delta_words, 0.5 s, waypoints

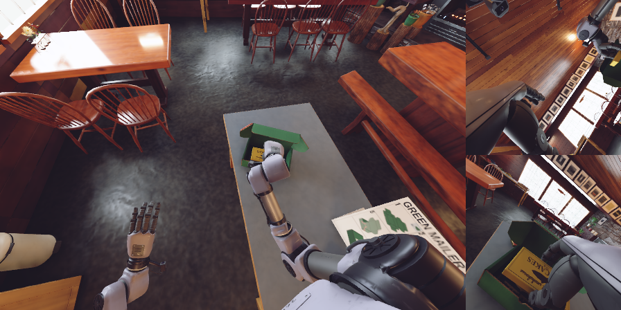R 150 622 348, 3 98 21, 20 -21 96, 51, tips 16 13 124, 23 79 125, 5 79 125, -14 79 122, -33 72 109. L -289 608 95, -7 28 96, -31 91 -29, 96, tips 15 12 123, 26 -104 125, 5 -106 125, -16 -106 122, -39 -101 104. Base. Head -32 61. Camera 1621, 0 87 49, 100 0 0

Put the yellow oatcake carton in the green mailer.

R right 36 down 109 away 64 cw 6 tipright 1 close 15t503542486i498475494m500485496r500494499l500500500 L away 1t500500501i500498498m500500500r500500500l500498500 B500500500
